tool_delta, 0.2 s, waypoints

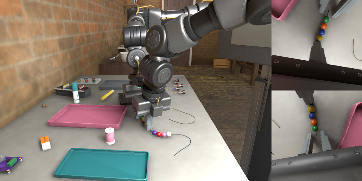R 10 317 640, 6 98 -20, -96 0 -29, 22. L 35 316 551, -8 97 24, 93 -1 37, 0. Base. Camera 331, -1 33 95, 100 2 0

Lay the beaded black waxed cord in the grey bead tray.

R500500500500500500478 L500500500500500500501
